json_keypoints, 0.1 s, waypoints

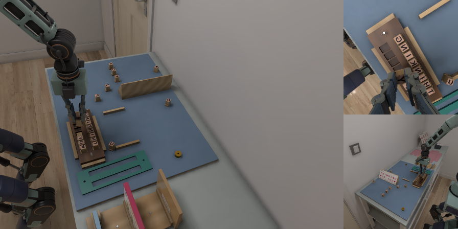R 370 -129 118, -1 0 -100, 96 -28 -1, 17. Base. Camera 351 -778 781, 37 59 -72, 90 -42 11
{"arm": {"points": [371.1, -129.2, 238.4, 352.6, -124.0, 118.5, 387.9, -134.4, 118.3]}, "base": [0.0, 0.0, 0.000]}

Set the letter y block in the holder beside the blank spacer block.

{"arm": {"points": [363.2, -130.4, 232.4, 346.9, -129.8, 112.5, 377.9, -131.3, 112.3]}, "base": [0.0, 0.5, 0.000]}
